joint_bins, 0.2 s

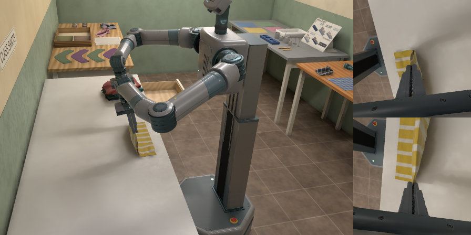R joints 81 41 -94 111 90 -85 -21, 511 -185 935, -18 4 -98, 98 1 -18, 3. L joints 73 32 -83 109 86 -93 -14, 510 116 935, -18 -3 -98, 98 0 -18, 3. Torso joints 776. Base. Camera 679 1534 1805, -23 -84 -49, -97 24 4

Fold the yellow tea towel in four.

124 121 127 109 127 128 117 0 125 124 126 112 124 131 116 12 128 128 128 128
